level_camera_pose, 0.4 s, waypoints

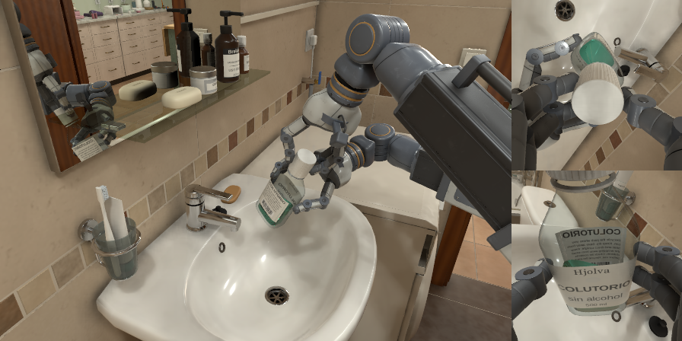R 65 390 638, -86 23 -46, -52 -43 74, 64, tips 0 -44 145, 12 37 147, -12 37 147. L 88 304 603, -32 90 28, -94 -33 -2, 26, tips 0 24 145, 12 -22 146, -12 -16 145. Camera 1420, 0 48 88, 100 0 0
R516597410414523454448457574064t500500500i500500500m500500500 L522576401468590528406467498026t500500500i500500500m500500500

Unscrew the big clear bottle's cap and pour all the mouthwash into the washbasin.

R516597410414523455449457575049t500530494i500477495m500478495 L522576401467590528409478464011t500469485i500525489m500519492
